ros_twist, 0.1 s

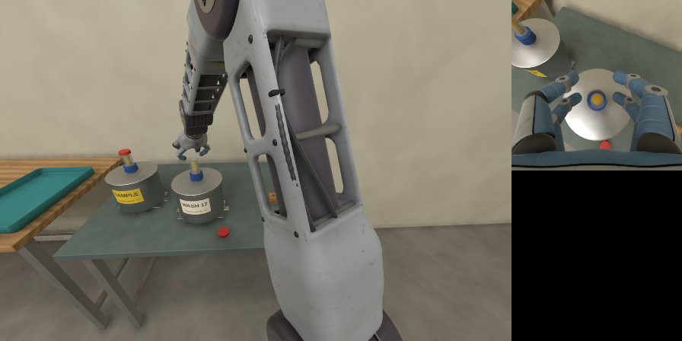R 965 -127 298, 67 -12 -74, -18 -98 0, 49, tips 18 -33 146, 18 32 146, -18 33 146, -18 -33 146. Base. Head -42 31. Camera 297 130 613, 64 -57 -52, -67 -75 0

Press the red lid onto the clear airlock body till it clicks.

twist: {linear: {x: 0.000, y: 0.000, z: 0.048}, angular: {x: 0.00, y: 0.00, z: 0.00}}
gripper: {position: 0.054}
thumb: {thumb_x: 0.000, thumb_y: 0.000, thumb_z: 0.000}
index: {index_x: 0.000, index_y: 0.000, index_z: 0.000}
middle: {middle_x: 0.000, middle_y: -0.011, middle_z: 0.003}
ring: {ring_x: 0.000, ring_y: 0.013, ring_z: 0.005}
cmd_vel: {linear: {x: 0.000, y: 0.000}, angular: {z: 0.00}}
head: {pan: 0.00, tilt: 0.00}
